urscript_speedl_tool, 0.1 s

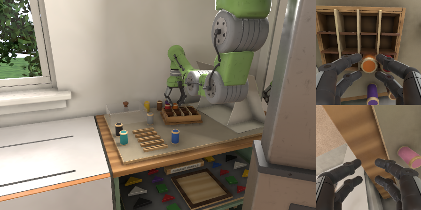R 632 413 1167, -13 96 26, -99 -14 1, 24, tips 18 -20 147, 18 20 147, -18 20 147, -18 -20 147. L 95 406 1115, 1 100 -2, -99 0 -16, 24, tips 18 21 146, 18 -20 146, -18 -20 146, -18 21 146. Base. Camera 494, 0 35 94, 100 -1 0

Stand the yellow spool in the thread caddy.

speedl(in_tool([0.000, 0.000, 0.000, 0.00, 0.00, 0.00]), a=5) # right
rq_move(208) # right
set_thumb([0.000, 0.000, 0.000]) # right
set_index([0.000, 0.000, 0.000]) # right
set_middle([0.000, 0.000, 0.000]) # right
set_ring([0.000, 0.000, 0.000]) # right
speedl(in_tool([-0.014, 0.030, -0.057, 0.00, 0.00, 0.31]), a=5) # left
rq_move(207) # left
set_thumb([0.000, 0.000, 0.000]) # left
set_index([0.000, 0.000, 0.000]) # left
set_middle([0.000, 0.000, 0.000]) # left
set_ring([0.000, 0.000, 0.000]) # left
set_base([0.000, 0.000, 0.00])
